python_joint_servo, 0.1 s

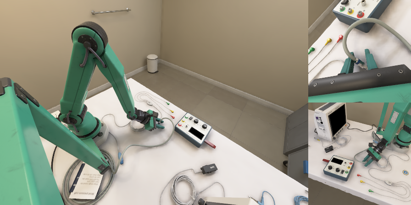R joints 37 29 146 -43 -172, 330 -249 20, 59 -45 -67, -67 -74 -10, 30. Camera 38 -464 588, 50 48 -72, 69 -72 0
arm.servo_j([0.646, 0.508, 2.541, -0.745, -3.006])
arm.gripper.move(0.030)

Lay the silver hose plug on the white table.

arm.servo_j([0.638, 0.451, 2.541, -0.601, -3.002])
